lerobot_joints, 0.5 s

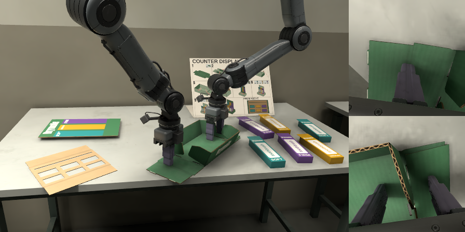R joints -15 20 -56 91 5 -67 -130, 142 -76 18, 0 -2 -100, 8 -100 2, 70. L joints 19 48 -98 99 -19 -47 -66, 129 226 20, 0 -1 -100, 7 -100 1, 0. Torso joints 678. Base. Camera -410 855 481, 60 -72 -34, -76 -65 3
{"right_j1.pos": -14.6, "right_j2.pos": 20.3, "right_j3.pos": -56.1, "right_j4.pos": 91.1, "right_j5.pos": 4.9, "right_j6.pos": -67.4, "right_j7.pos": -130.4, "right_grip.pos": 74, "left_j1.pos": 19.2, "left_j2.pos": 48.4, "left_j3.pos": -97.8, "left_j4.pos": 99.0, "left_j5.pos": -19.3, "left_j6.pos": -47.0, "left_j7.pos": -66.4, "left_grip.pos": 0, "t1.pos": 678.4, "forward.pos": 0.0, "left.pos": 0.0, "turn_left.pos": 0.0}

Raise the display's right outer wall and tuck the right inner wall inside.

{"right_j1.pos": -15.9, "right_j2.pos": 20.2, "right_j3.pos": -53.5, "right_j4.pos": 90.6, "right_j5.pos": 2.3, "right_j6.pos": -65.0, "right_j7.pos": -130.5, "right_grip.pos": 74, "left_j1.pos": 18.1, "left_j2.pos": 50.0, "left_j3.pos": -92.9, "left_j4.pos": 113.7, "left_j5.pos": -31.9, "left_j6.pos": -59.1, "left_j7.pos": -55.0, "left_grip.pos": 43, "t1.pos": 677.5, "forward.pos": 0.1, "left.pos": 0.0, "turn_left.pos": 0.0}
